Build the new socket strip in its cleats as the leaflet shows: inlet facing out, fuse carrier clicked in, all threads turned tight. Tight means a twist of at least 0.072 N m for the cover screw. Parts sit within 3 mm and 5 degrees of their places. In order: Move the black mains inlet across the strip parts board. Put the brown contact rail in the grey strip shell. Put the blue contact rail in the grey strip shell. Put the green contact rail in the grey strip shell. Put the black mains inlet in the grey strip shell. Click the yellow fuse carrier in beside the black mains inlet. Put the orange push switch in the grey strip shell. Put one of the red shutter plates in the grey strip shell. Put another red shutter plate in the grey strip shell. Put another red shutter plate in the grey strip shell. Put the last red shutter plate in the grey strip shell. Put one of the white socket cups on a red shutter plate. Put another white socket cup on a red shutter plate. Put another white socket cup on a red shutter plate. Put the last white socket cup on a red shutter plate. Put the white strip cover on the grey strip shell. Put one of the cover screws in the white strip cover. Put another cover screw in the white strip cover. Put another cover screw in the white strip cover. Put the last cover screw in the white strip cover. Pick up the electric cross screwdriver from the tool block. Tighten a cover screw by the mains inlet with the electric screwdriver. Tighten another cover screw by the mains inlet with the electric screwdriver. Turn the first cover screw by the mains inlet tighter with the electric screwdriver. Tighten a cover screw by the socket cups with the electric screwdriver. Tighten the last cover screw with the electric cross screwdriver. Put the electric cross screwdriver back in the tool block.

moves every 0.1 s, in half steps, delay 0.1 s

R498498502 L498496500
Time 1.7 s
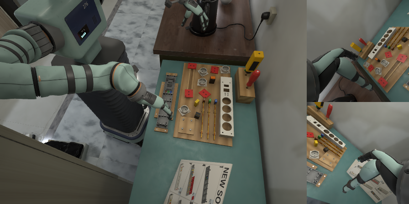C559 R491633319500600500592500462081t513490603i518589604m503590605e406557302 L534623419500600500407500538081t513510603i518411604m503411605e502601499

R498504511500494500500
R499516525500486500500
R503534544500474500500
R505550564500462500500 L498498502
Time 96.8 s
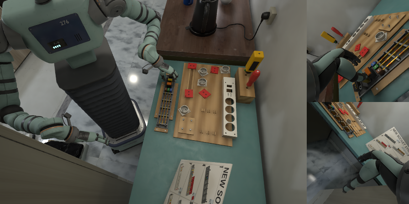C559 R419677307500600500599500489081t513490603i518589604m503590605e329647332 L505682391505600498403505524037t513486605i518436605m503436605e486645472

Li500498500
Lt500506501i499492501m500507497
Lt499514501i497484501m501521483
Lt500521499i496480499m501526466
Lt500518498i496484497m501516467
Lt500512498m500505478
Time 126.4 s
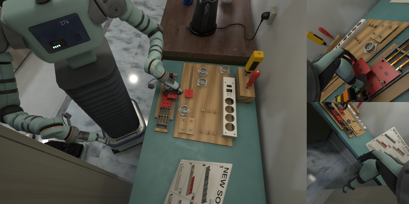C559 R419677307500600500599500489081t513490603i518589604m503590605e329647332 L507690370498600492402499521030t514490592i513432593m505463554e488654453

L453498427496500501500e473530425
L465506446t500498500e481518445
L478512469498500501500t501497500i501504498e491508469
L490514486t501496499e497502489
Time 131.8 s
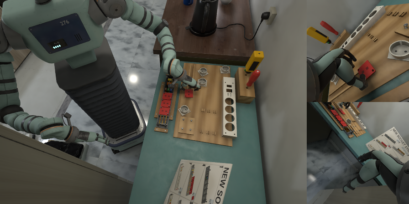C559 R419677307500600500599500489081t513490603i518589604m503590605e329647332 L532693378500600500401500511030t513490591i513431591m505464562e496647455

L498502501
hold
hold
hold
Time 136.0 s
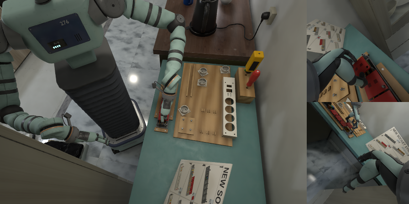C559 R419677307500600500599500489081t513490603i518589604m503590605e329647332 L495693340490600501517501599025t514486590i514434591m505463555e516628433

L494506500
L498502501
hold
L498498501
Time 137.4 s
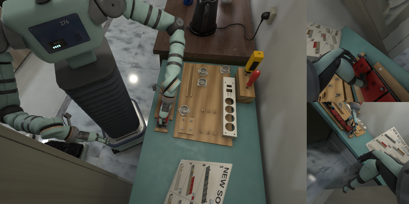C559 R419677307500600500599500489081t513490603i518589604m503590605e329647332 L493697340491600502521500598026t513487591i513435591m505462554e514630430

hold
L497500503500502500500
hold
L498498501
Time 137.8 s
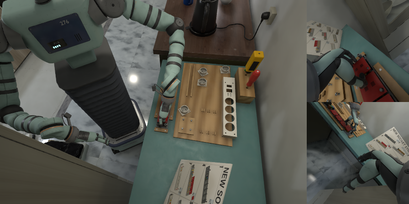C559 R419677307500600500599500489081t513490603i518589604m503590605e329647332 L493697340491600502520500598026t513487591i513435591m505462554e514630430

hold
hold
L498502501502502506500
L498506501503502511500
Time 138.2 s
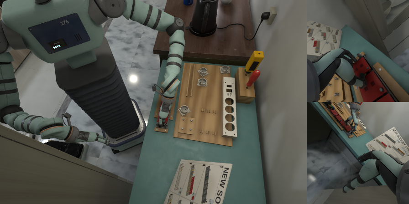C559 R419677307500600500599500489081t513490603i518589604m503590605e329647332 L493697340491600502520500598026t513487591i513435591m505462554e514630430

L500504500503500510500
L498502501502498506500t500497499i500503499
L498500501501500504500t500499500i500501500
Lt500501500i500499500
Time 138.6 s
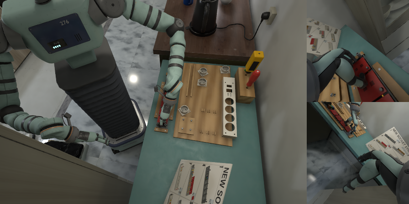C559 R419677307500600500599500489081t513490603i518589604m503590605e329647332 L493699340484599504520500598026t513487591i513435591m505462554e514630429

Lt499502500i500498500
Lt500503500i500497500
Lt500502500m500501504
Lm500500505
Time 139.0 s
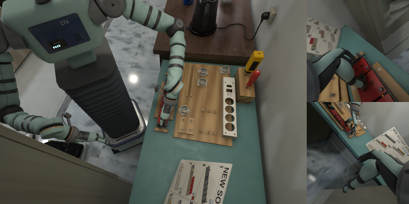C559 R419677307500600500599500489081t513490603i518589604m503590605e329647332 L493699340483598504521499598028t512489591i513433591m505462554e514630428

Lm500500504
Lt499500500m500500502
Lm500500502
hold
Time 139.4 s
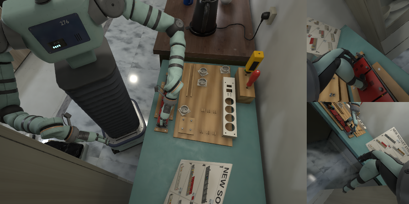C559 R419677307500600500599500489081t513490603i518589604m503590605e329647332 L493699340483599504521499598029t512490591i513432591m505463558e514630428

hold
L498478501
L498460501
L497456503t501500500m500500501
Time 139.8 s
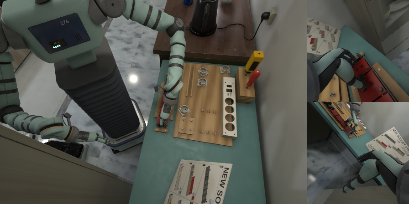C559 R419677307500600500599500489081t513490603i518589604m503590605e329647332 L493697340483599504521500598029t512490591i513432591m505463560e515629429

L496458501m500500502
L498468501i500499500
L498478501
L496486501m500500501
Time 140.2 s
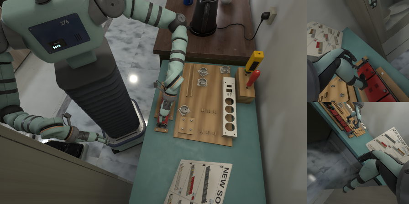C559 R419677307500600500599500489081t513490603i518589604m503590605e329647332 L493689340484599504521499598029t513490591i513432591m505463561e517625430

L496492501
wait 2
L499496502
Lt501502503i500498505m500500504
Lt502507509i500491511m499499517
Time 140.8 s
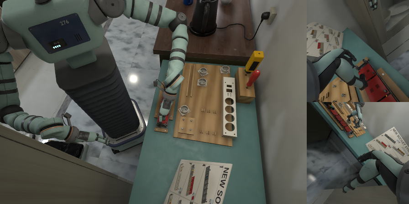C559 R419677307500600500599500489081t513490603i518589604m503590605e329647332 L493688340483599504521499598030t513490591i513431591m505463562e517624430

Lt503514512i503484512m498481535
Lt499516509i504486508m498454537
Lt499512503i504490502m499455523
Lt498507500m500466507
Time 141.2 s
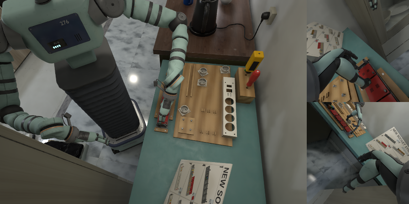C559 R419677307500600500599500489081t513490603i518589604m503590605e329647332 L493688340483599504521499598061t515503604i515414604m503445599e517624430

Lm500484500
hold
hold
L504484507499494498500
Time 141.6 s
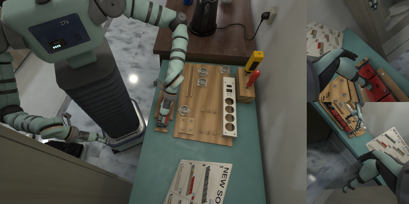C559 R419677307500600500599500489081t513490603i518589604m503590605e329647332 L493688340483599504521499598081t513510603i517410604m503411606e517624430

L516474518499488498500t500498501i500503501m500502500
L537482539499476498500t500492501i500508501m500508500
L555494557499462496500t500488501i500511501m500512500
L564500566500456494500t500489501i500512500m500512500
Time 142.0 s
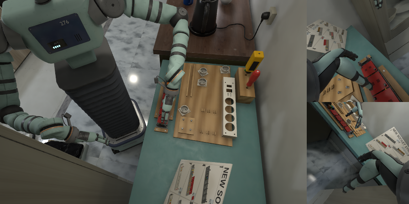C559 R419677306500600500599500489081t513490603i518589604m503590605e329647332 L498685344484599502510499599081t513508604i517415605m503414605e519620435

L567502570500456494500t500491500i500510500m500510500
L569502569500454494500t500495499i500505500m500505500e490482564
L569502569502454493500t500497498i500503500m500503500e485490561
L569504569502454493500t500502500i500503500m500503500e483494555
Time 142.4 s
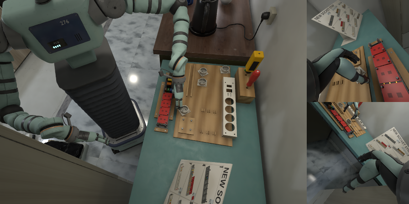C559 R419677307500600500599500489081t513490603i518589604m503590605e329647332 L513686359488599497476500597055t513495605i517427605m503427605e518613450

L569504569502454493500t500497500i500505500m500504500e483492549
L569502569504452493500t500499500i501500500m501500500
L571502568504452493500t500494500i500501500m500500499
L571504568505454494500t500499500i500497500m500498500
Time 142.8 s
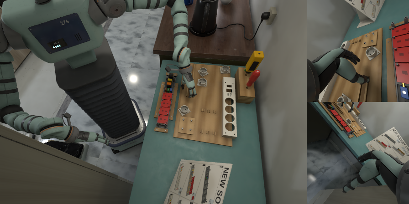C559 R419677307500600500599500489081t513490603i518589604m503590605e329647332 L529687374494600496444500583050t513493605i517431605m503430605e514611462

L569502569505454494500i500498500m500499500
L566502566505454494500t500502500
L562504559505458496500
L545508545505468496500
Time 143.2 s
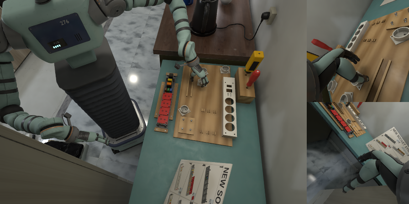C559 R419677307500600500599500489081t513490603i518589604m503590605e329647332 L545688389498600497419500558051t513492605i518429605m504428605e511611468

L528512531503480497500
L513512517502490499500
L504510505502496499500
L498506501
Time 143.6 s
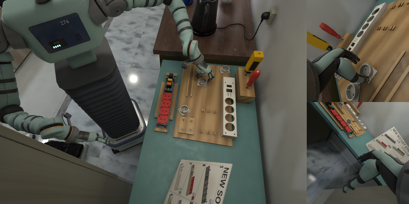C559 R419677307500600500599500489081t513490603i518589604m503590605e329647332 L553691396499600499410500544052t513493605i518429605m504428605e510613470

L498502501
hold
hold
hold
hold
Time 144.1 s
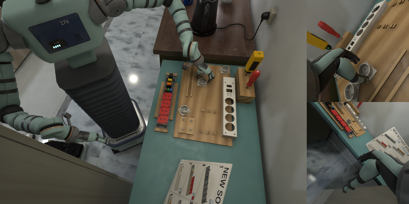C559 R419677307500600500599500489081t513490603i518589604m503590605e329647332 L553692396500600500410500544052t513493605i518429605m504428605e510615469

hold
L496496501
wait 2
L498510501
L498524501
L498520501
L498512501
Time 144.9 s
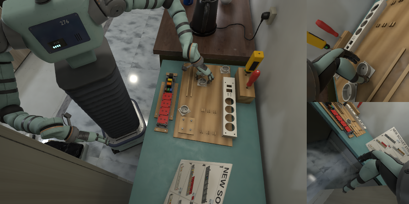C559 R419677307500600500599500489081t513490603i518589604m503590605e329647332 L553695396500600500410500544052t513493605i518429605m504428605e509617469

hold
hold
Lt500499500i500503500m500503500
Lt500493500i500508500m500508500
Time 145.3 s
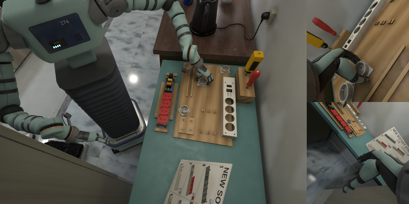C559 R419677307500600500599500489081t513490603i518589604m503590605e329647332 L553697396500600500410500544052t513493605i518429605m504428605e509619468

Lt500489500i500510500m500510500
Li500505500m500505500
Lt500501500
Lt500496499i500504499m500502499
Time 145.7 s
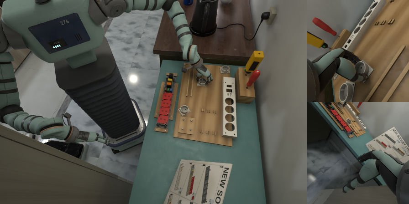C559 R419677307500600500599500489081t513490603i518589604m503590605e329647332 L553697396500600500410500544038t513487605i518436606m504435606e509619468

Lt501489498i500508499m500505499
Lt501483497i500510498m500506499
hold
Lt501483497i499512498m500507499
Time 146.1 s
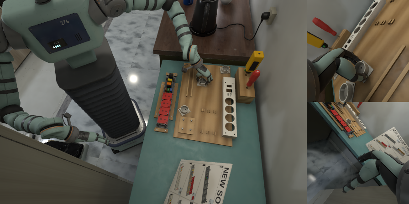C559 R419677307500600500599500489081t513490603i518589604m503590605e329647332 L553697396500600500410500544036t513486605i518438605m503437605e509619468

Lm500507498
Li499511498
hold
L498494501
